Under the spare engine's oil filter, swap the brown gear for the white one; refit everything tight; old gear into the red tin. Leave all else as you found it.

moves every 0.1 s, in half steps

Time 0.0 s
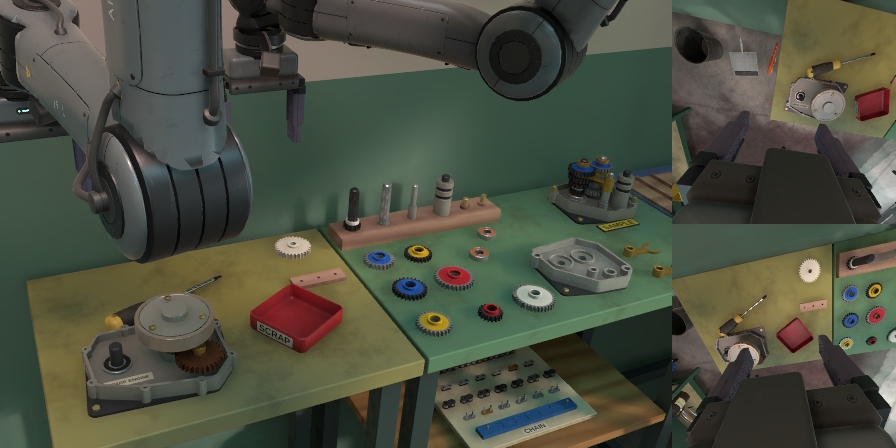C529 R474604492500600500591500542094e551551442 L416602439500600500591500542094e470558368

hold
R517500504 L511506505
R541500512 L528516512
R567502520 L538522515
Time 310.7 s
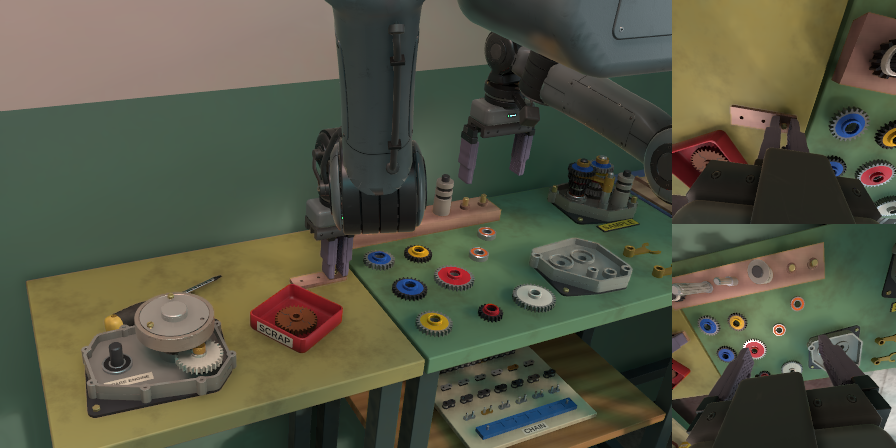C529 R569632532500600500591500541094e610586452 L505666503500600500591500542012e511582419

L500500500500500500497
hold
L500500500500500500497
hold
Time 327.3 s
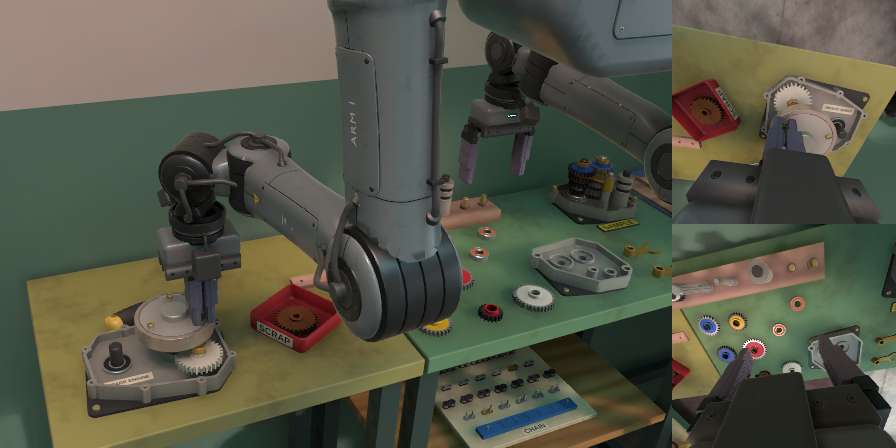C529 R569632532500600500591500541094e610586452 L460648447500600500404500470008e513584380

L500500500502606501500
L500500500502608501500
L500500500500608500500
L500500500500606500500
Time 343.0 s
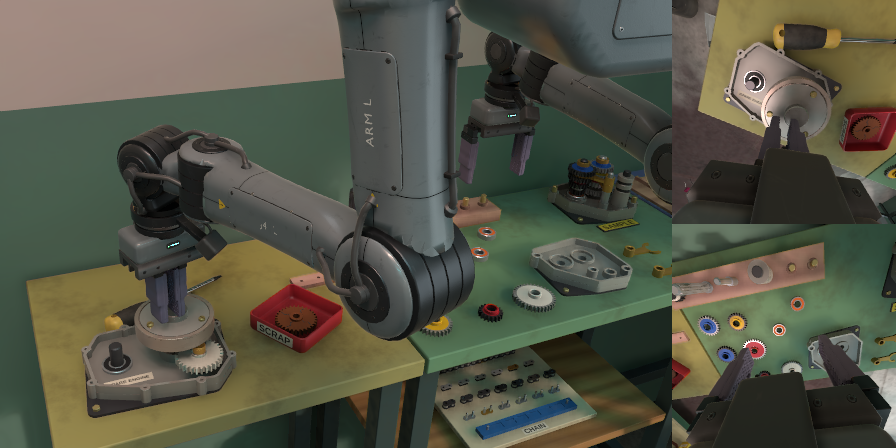C529 R569632532500600500591500541094e610586452 L449645443500600500568500574014e515584382

L486500495500390500500
L485500497500392500500
L486500495498390499500
L488500496498390499500
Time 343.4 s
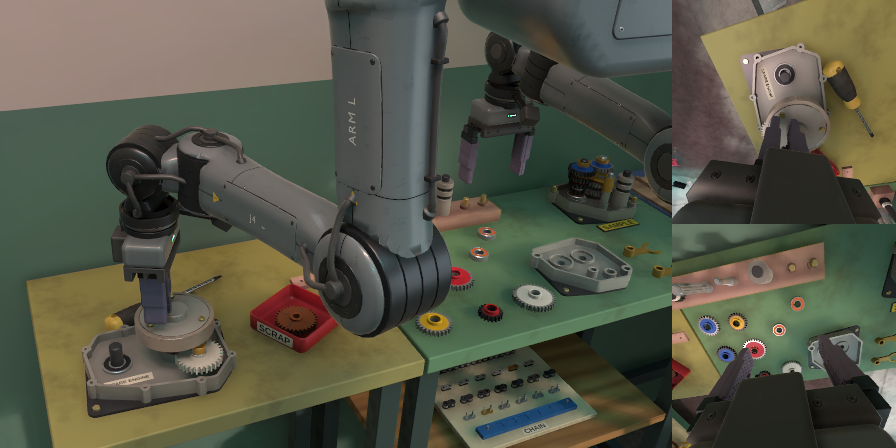C529 R569632532500600500591500541094e610586452 L446645442500600500490500600014e511585383

L490498498500392500500
L492500497500392500500
L494500498500390500500e466502510
L493500500500390500500
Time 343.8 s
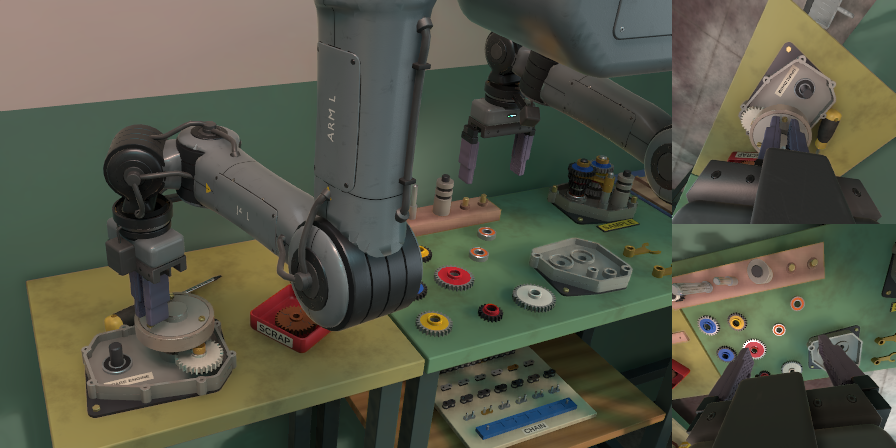C529 R569632532500600500591500541094e610586452 L444645442500600500420500560014e505585386

L494500498500390500500e479502505
L497500498500390500500e493500500
L501502498498392499500e500500500
L500504500498392499500e505500503
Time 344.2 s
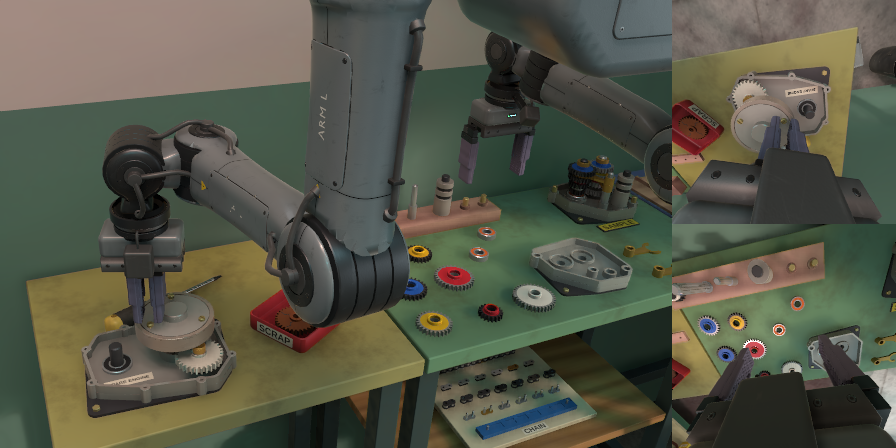C529 R569632532500600500591500541094e610586452 L444645442500600500402500481014e502585386

L500504500500390500500e505500503
L500502500500392500500e505502503
L500510500500412500500
L500520500500438500486e523502526
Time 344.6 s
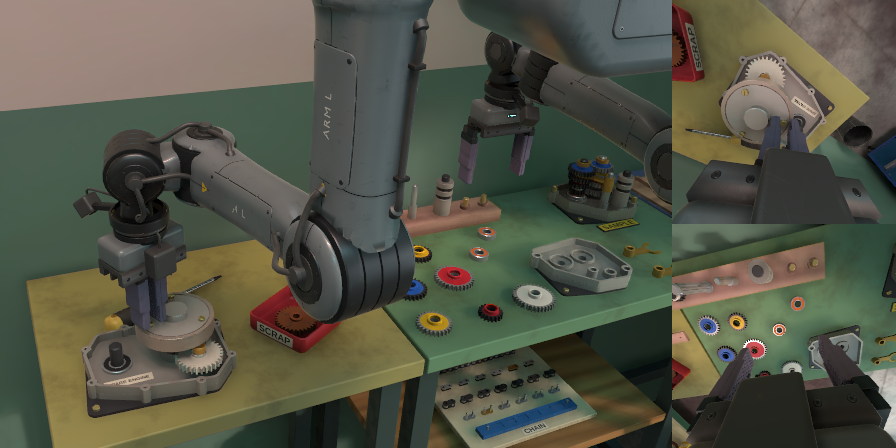C529 R569632532500600500591500541094e610585452 L444647442500600500439500421014e503586388

L502516501500468500500
hold
hold
L502500501500500500500
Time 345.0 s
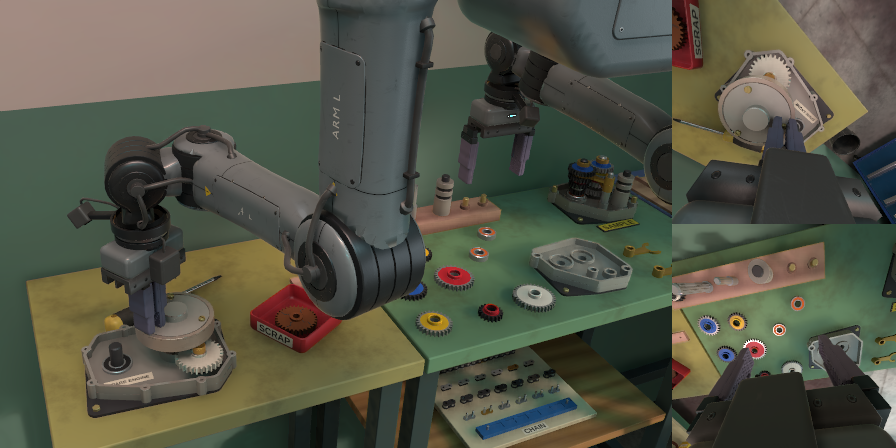C529 R569632532500600500591500541094e610586452 L444648441500600500446500416008e506586391

hold
hold
hold
L500500503500546500500
L500500503500592500500
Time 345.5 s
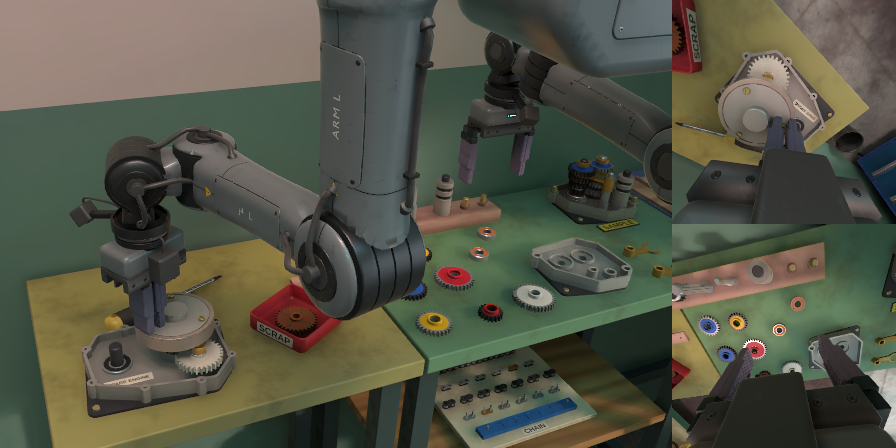C529 R569632532500600500591500541094e610586452 L444648441500600500435500424008e506586390

L500500503502608501500
L499500502502610501500
L499500502500608500500
L499500502500608500500
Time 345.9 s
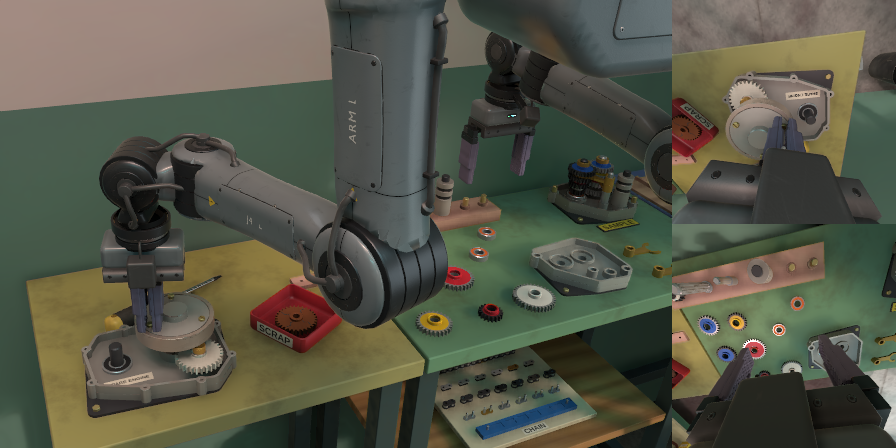C529 R569632532500600500591500541094e610586452 L444648441500600500400500496008e511585387

L499500502500608500500
L499500502500608500500
L499500502500608500500
L499500502500608500500
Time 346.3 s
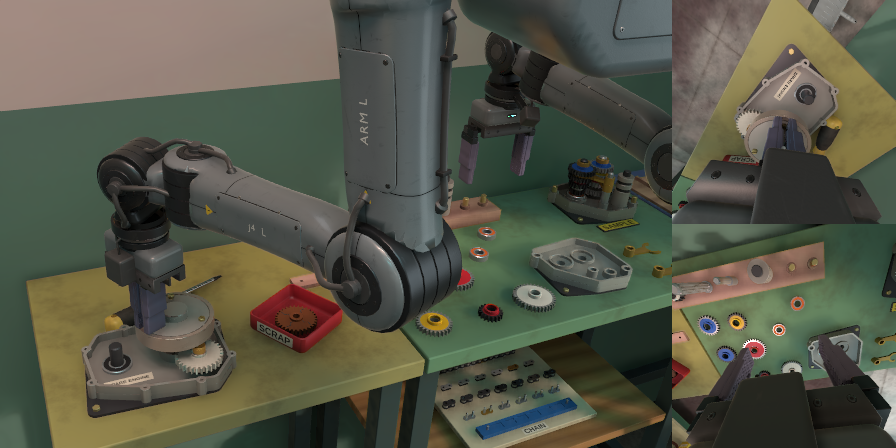C529 R569632532500600500591500541094e610586452 L444648441500600500430500571008e513585386

L499500502500610500500
L499500502500610500500
L499500502500608500500
L499500502500608500500
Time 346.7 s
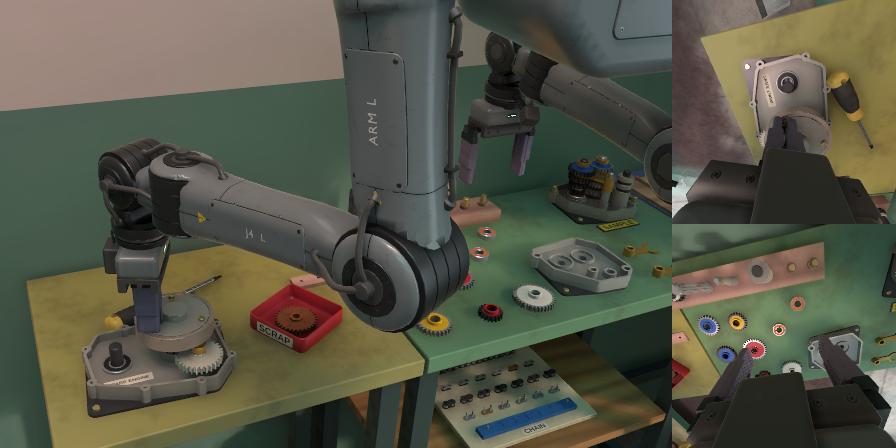C529 R569632532500600500591500541094e610586452 L444648441500600500505500600008e515584386

L499500502500608500500
L499500502500608500500
L499500502500610500500
L499500502500608500500
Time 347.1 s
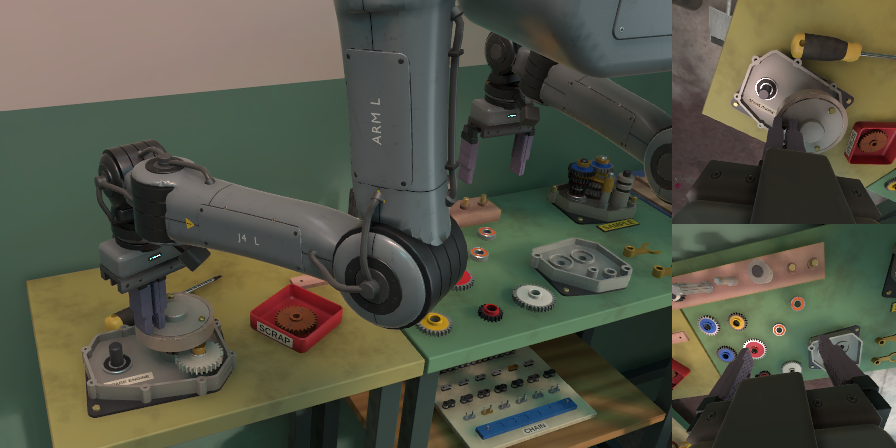C529 R569632532500600500591500541094e610586452 L444648441500600500578500563008e515585388

L500500503500608500500
L500500503500610500500
L500500503500608500500
L500500503502608501500e479504517
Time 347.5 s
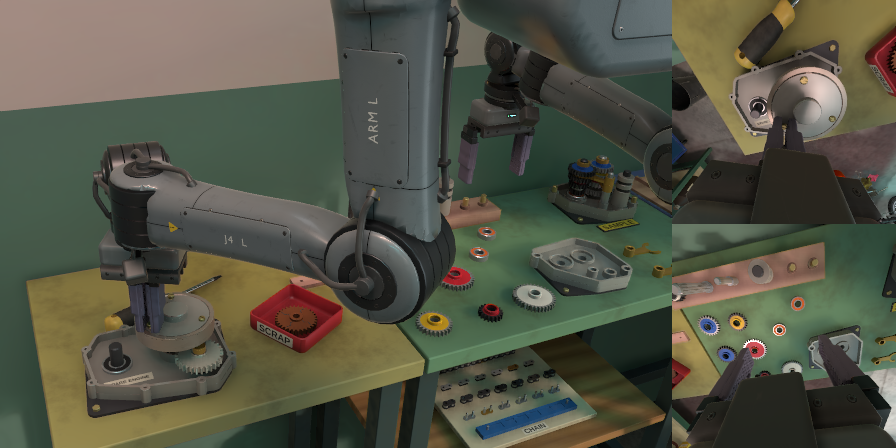C529 R569632532500600500591500541094e609586452 L444648441500600500599500486008e513585390

L500500503502608501500
L500500503500608500500
L500500503500610500500
L500500503500610500500e491500506
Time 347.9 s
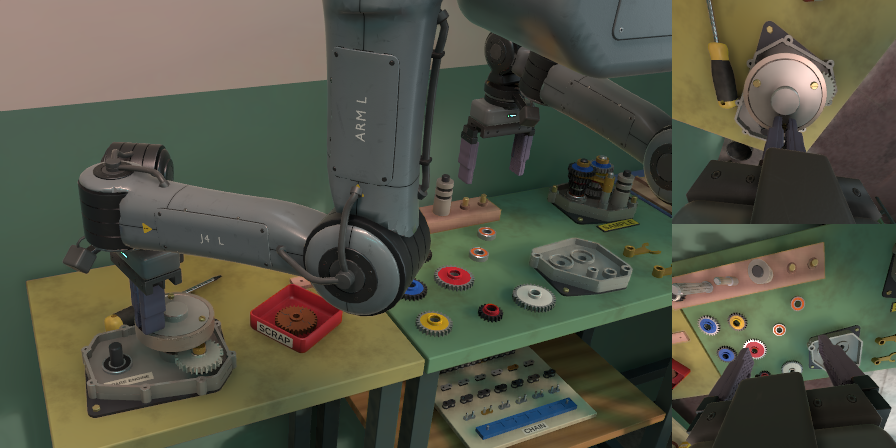C529 R569632532500600500591500541094e610586452 L444648441500600500556500417008e507586394

L499500502500608500500e502500497
L500500503500608500500e501500498
L500500503500610500500e500500500
L500500503501610498500e501500498
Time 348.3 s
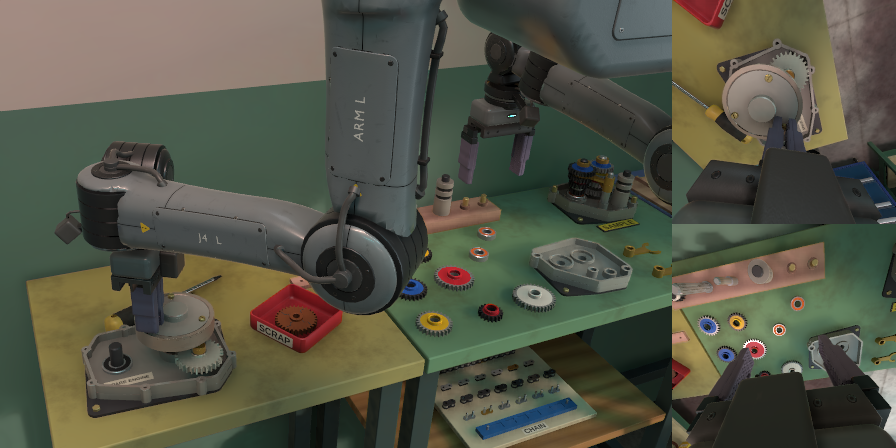C529 R569632532500600500591500541094e610586452 L444648441500600499476499403008e508586394

L499500502503608500500e501498498
L499500502503602500510e500500500
L499500502500564500506
hold
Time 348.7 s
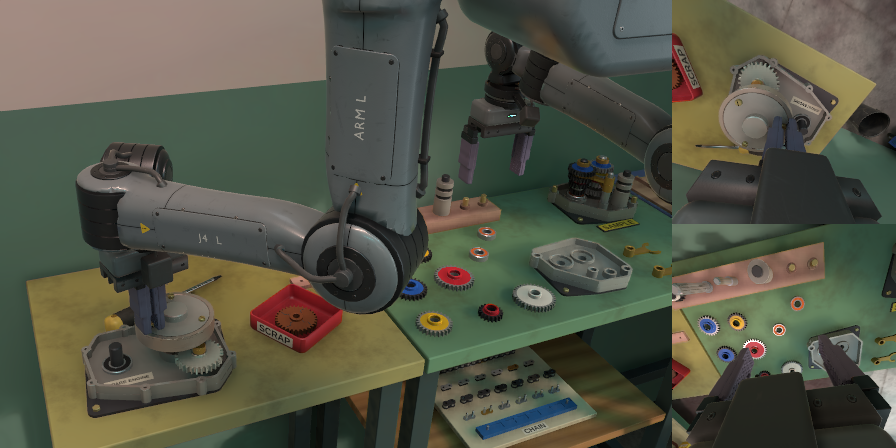C529 R569632532500600500591500541094e610585452 L444649441500600500420500440008e507586394

hold
hold
L501500498500500500500
hold
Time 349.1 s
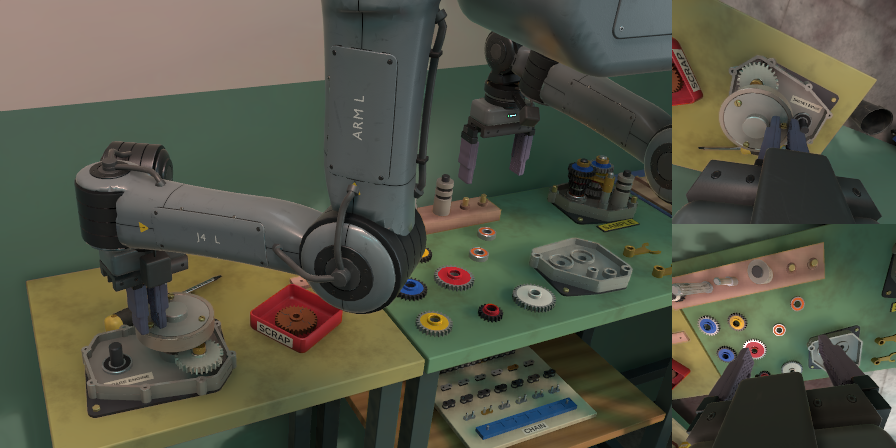C529 R569632532500600500591500541094e610585452 L444648442500600500420500441014e507586394

hold
hold
L500488500500460500500
L501478498500422500500
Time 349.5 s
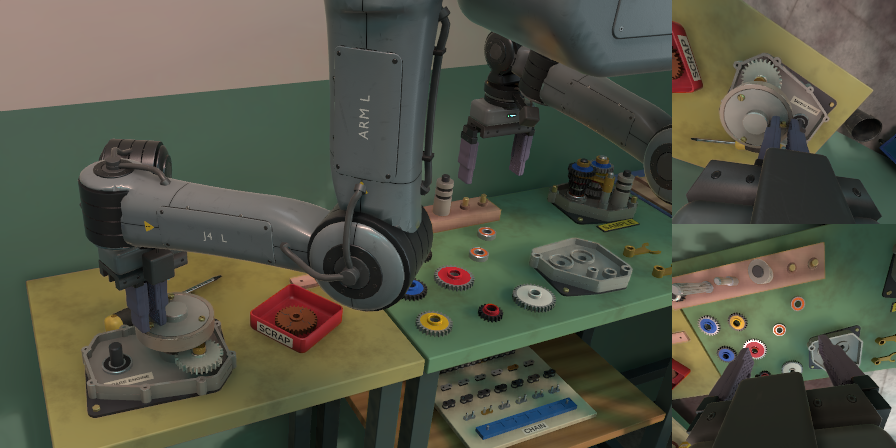C529 R569632532500600500591500541094e610585452 L444647441500600500433500425014e509586395

L503482500500402500500
L500494500500396500500
L500500497500394500500
L501500498499394502500
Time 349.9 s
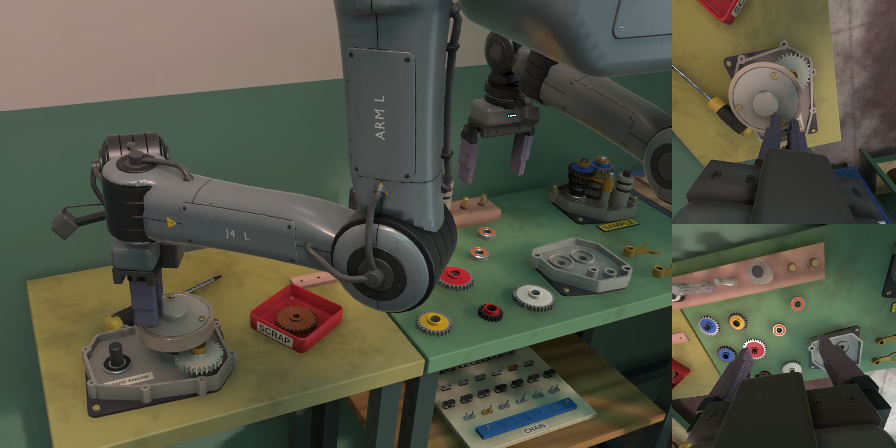C529 R569632532500600500591500541094e610585452 L444645441500600500506500400014e514585394

L502500501500394500500
L499500502500394500500
L499500502500394500500
L498500499500394500500
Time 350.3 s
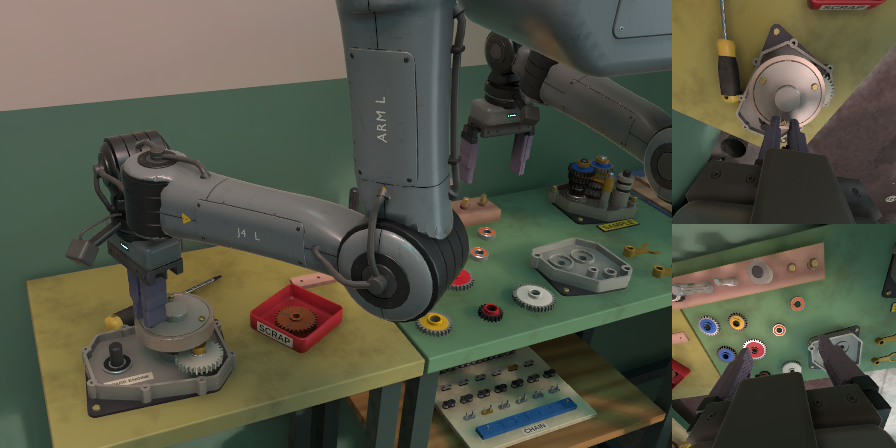C529 R569632532500600500591500541094e610585452 L444645442500600500577500436014e516585390

L500500500500394500500
L500500500500392500500
L500500500500392500500
L500500500500394500500
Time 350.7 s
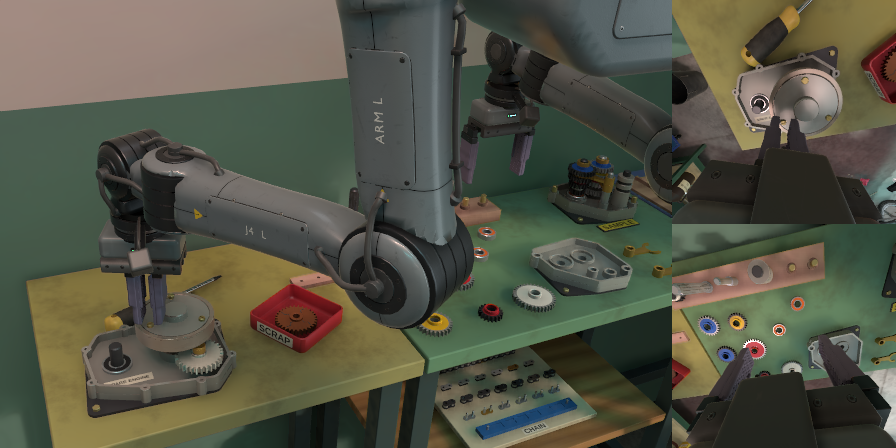C529 R569632532500600500591500541094e610585452 L444645442500600501599500513014e516584387

L500500500498394499500
L501500498498394499500
L500500500500394500500
L500500500500394500500
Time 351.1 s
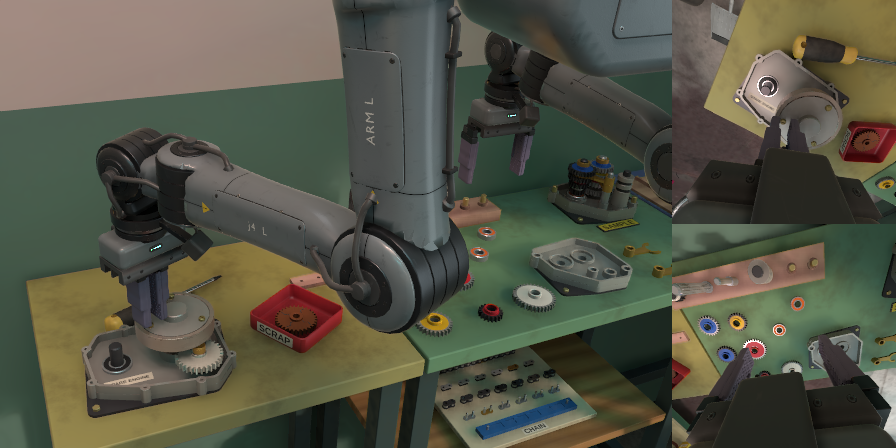C529 R569632532500600500591500541094e610585452 L444645441500600500567500574014e515584385

L500500500500392500500
L500500500500392500500
L500500500500394500500
L500500500500394500500
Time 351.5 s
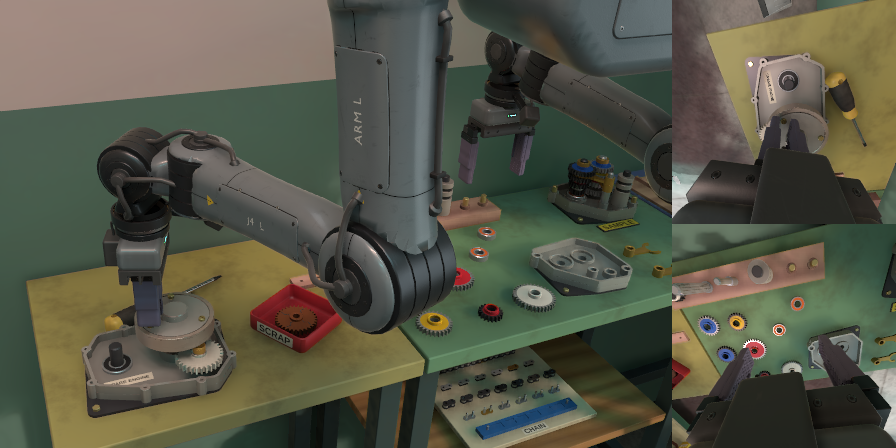C529 R569632532500600500591500541094e610585452 L444645441500600501481499598014e512585385

L500500500500394500500
L500500500500394500500
L500500500498394499500e467504506
L497500500500394500500
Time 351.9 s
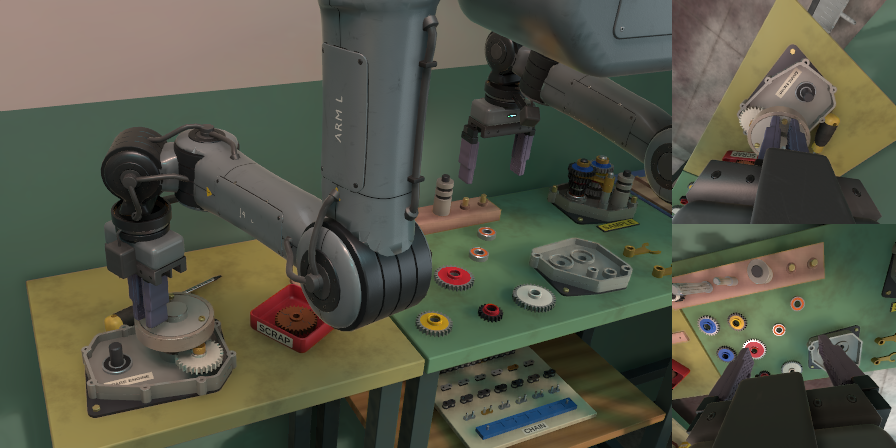C529 R569632532500600500591500541094e610585452 L444645441500600500416500554014e507585386

L497500500500392500500
L503500500501392498500e482502502
L500500500500394500500e491500499
L501500498498394499500e497500498
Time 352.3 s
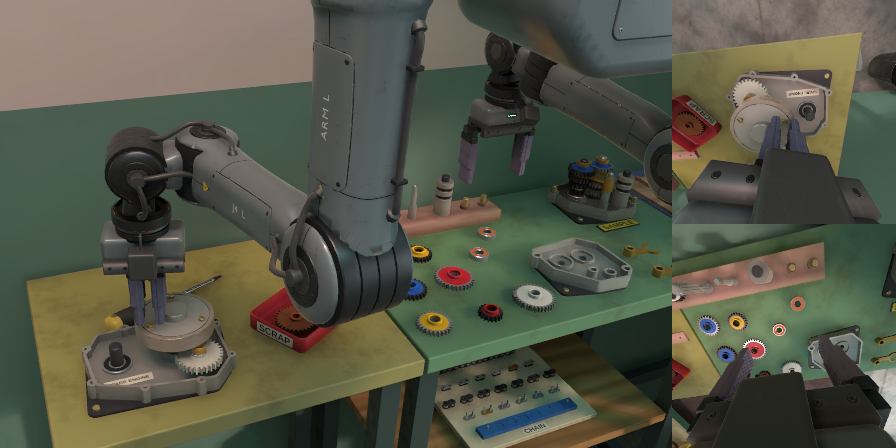C529 R569632532500600500591500541094e609586452 L444645441500600500403500476014e503586387

L500500500500394500500e501498498
L500502500500396500500e503500502
L500512500500414500500e514502515
L500520500500438500486e522502528
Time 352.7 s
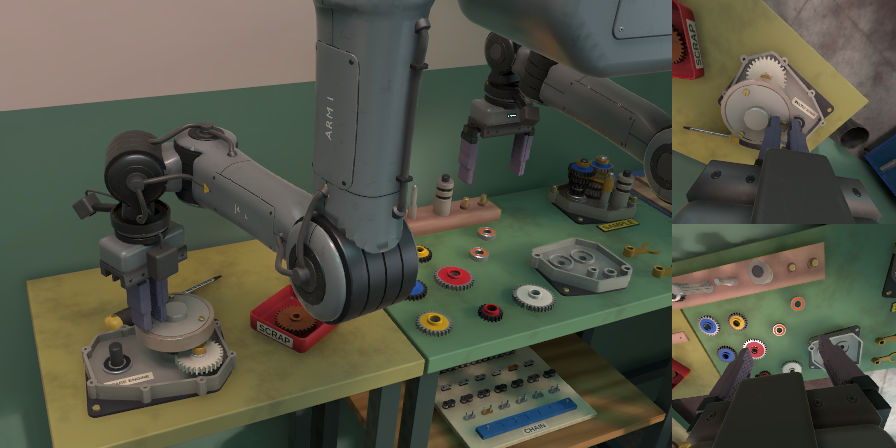C529 R569632532500600500591500541094e610586452 L444647441500600500441500419014e504586388

L502514501500466500500
L500504500
hold
hold
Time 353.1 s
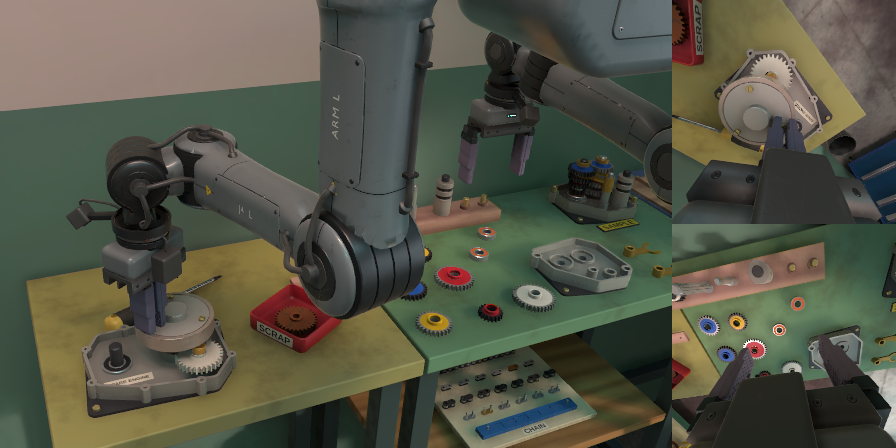C529 R569632532500600500591500541094e610586452 L444648441500600500450500414008e506586391

hold
L502500501500508500500
L502500501500546500500
L500502500500588500500
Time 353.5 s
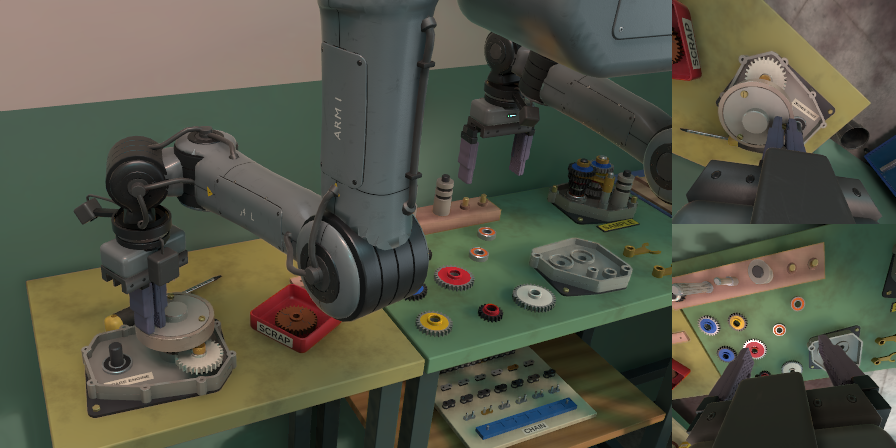C529 R569632532500600500591500541094e610586452 L444648441500600500430500428008e507586390

L500502500500606500500
L502500501500608500500
L502500501500610500500
L502500501500610500500
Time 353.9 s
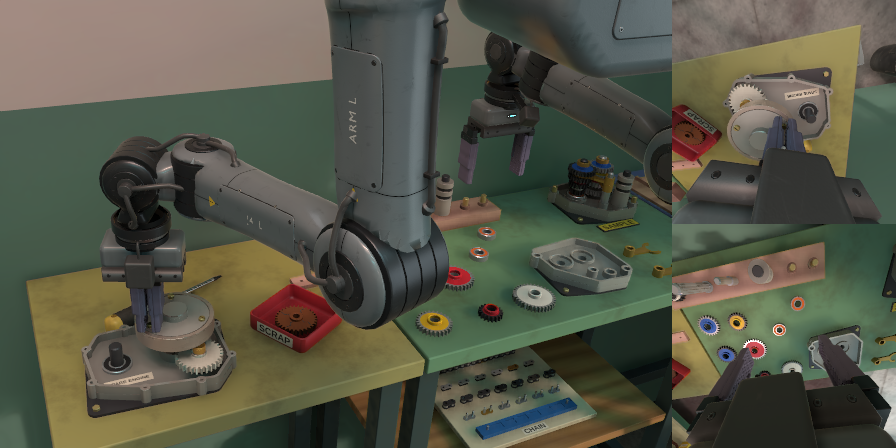C529 R569632532500600500591500541094e610586452 L444648441500600500400500503008e511585387

L502500501500608500500
L502500501500608500500
L502502501500610500500
L502502501500608500500
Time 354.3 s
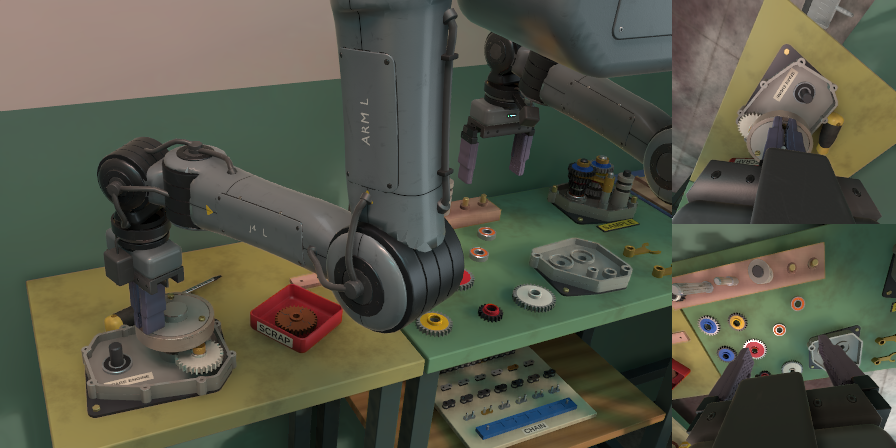C529 R569632532500600500591500541094e610586452 L444648441499600500428499569008e514585386

L502500501500608500500
L502500501500610500500
L502500501500608500500
L502502501500608500500
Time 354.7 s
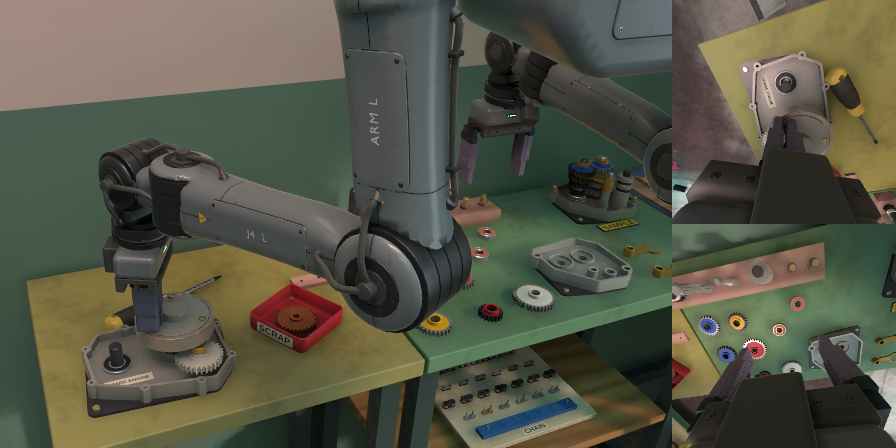C529 R569632532500600500591500541094e610586452 L444648441500600500512500599008e515584386

L502502501500608500500
L502500501500608500500
L502500501500610500500
L500500500500610500500
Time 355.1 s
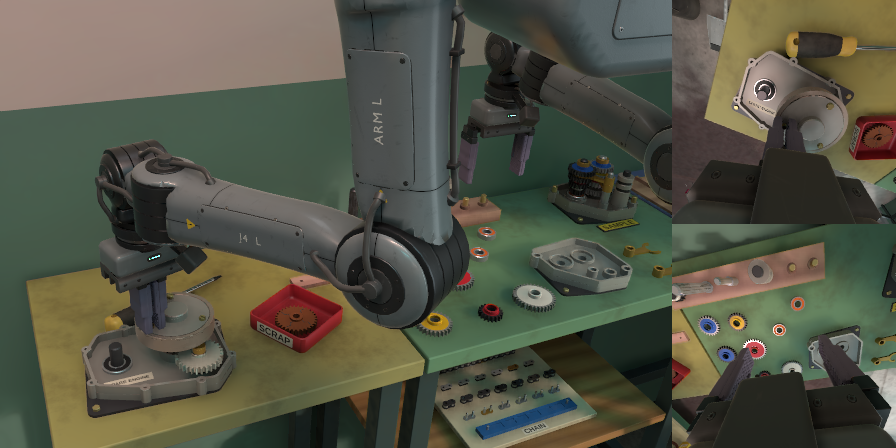C529 R569632532500600500591500541094e610586452 L444648441500600501582500557008e515585387

L500500500500608500500
L500500500499608502500
L500500500499608502500
L500502500500608500500e479504517
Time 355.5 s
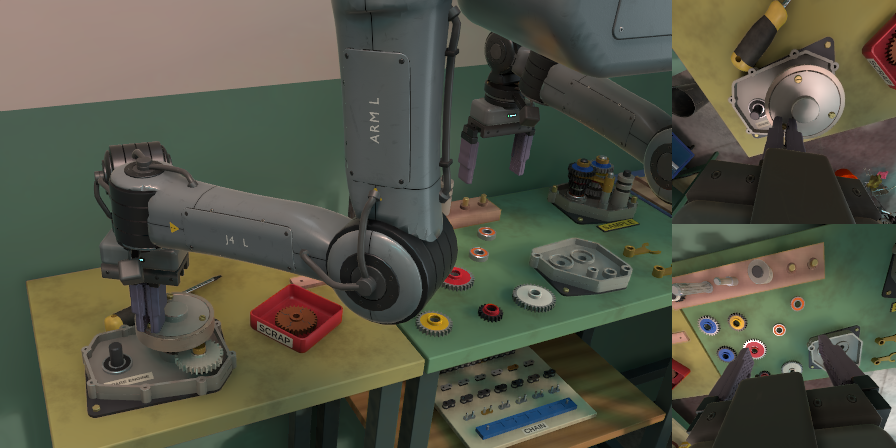C529 R569632532500600500591500541094e610586452 L444648441500600500598500479008e513585389

L499500502500608500500
L499500502500608500500
L500500500500610500500
L500500500500610500500e485502504
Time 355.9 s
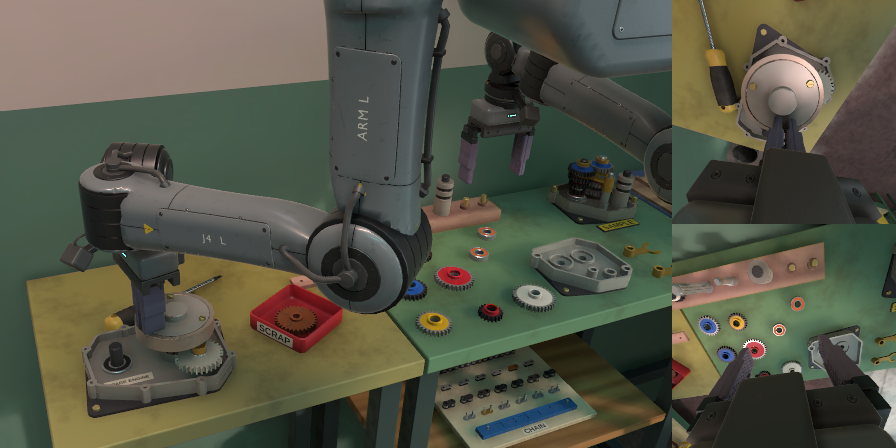C529 R569632532500600500591500541094e610586452 L444648441500600500550500413008e509586394

L500500500500608500500e497502498
L500500500500608500500e501500496
L500500500500608500500e500502497
L500500500502610501500e500502497
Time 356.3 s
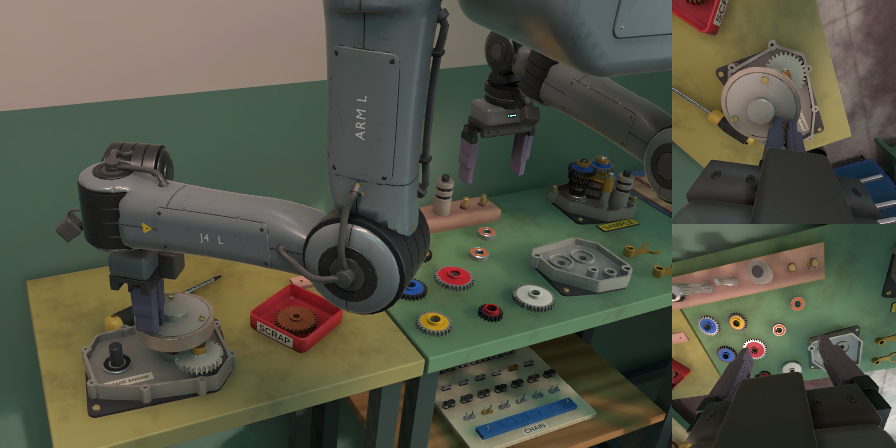C529 R569632532500600500591500541094e610585452 L444648441500600500470500404008e508586393

L500500500502610501500e501502498
L500500500500602500510e498500499
L499500502500564500507
hold
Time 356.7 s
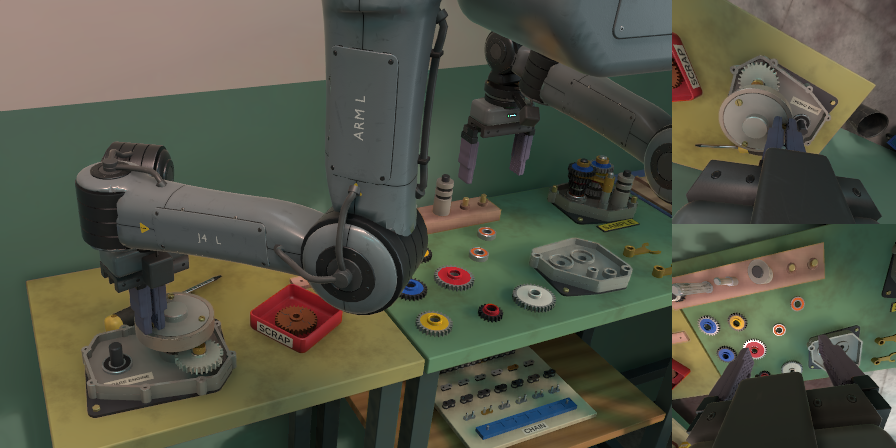C529 R569632532500600500591500541094e610585452 L444648441500600500422500438013e507586393

hold
hold
hold
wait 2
L501488498500462500500
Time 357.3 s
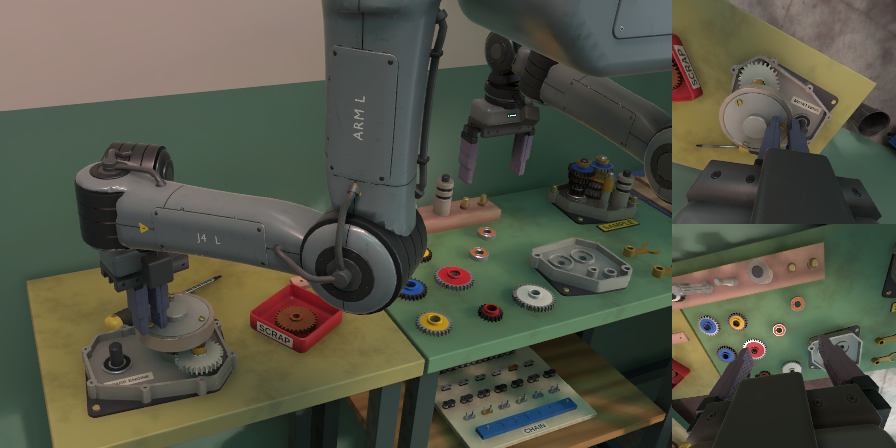C529 R569632532500600500591500541094e610585452 L444648441500600500422500438015e507586393

L500478500500422500500
L502484501500402500500
L500494500500396500500
L500498497500394500500
